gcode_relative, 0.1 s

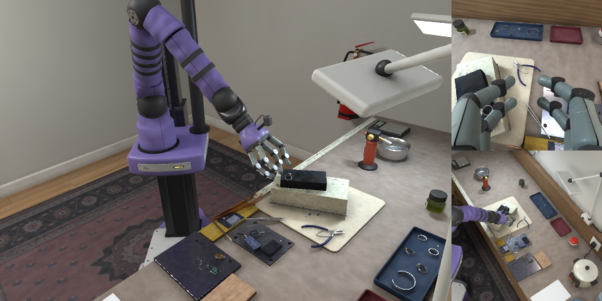R 416 427 191, 43 59 -69, 81 -59 0, 30, tips 18 -23 147, 18 23 147, -18 23 147, -18 -23 147. Camera 1219 318 679, -88 -4 -47, -2 100 -5

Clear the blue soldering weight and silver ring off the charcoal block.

G91 G1 X-17.3 Y10.6 Z-0.5 A-0.1 B0.1 C2.0 S29.8
